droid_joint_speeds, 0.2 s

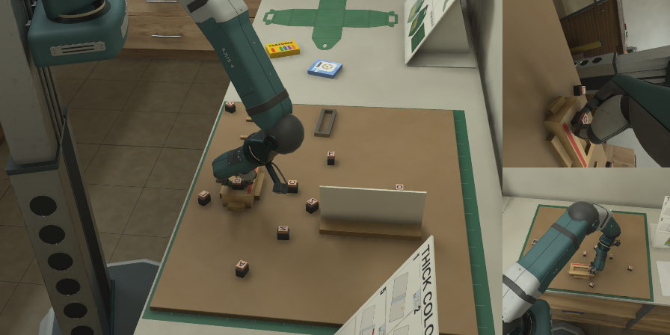R joints 48 73 74 79 135, 351 -299 63, 13 49 -86, -97 22 -2, 10, tips 15 29 124, 15 63 126, 7 45 63. Torso joints 841. Base. Camera 282 -1461 960, 7 80 -59, 99 -13 -6

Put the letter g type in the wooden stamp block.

[0.00, 0.00, 0.00, 0.00, 0.00, 1.00, -0.001, -0.027, 0.006, -0.005, 0.026, 0.010, 0.000, 0.000, 0.000, 0.000, 0.000, 0.000, 0.00]
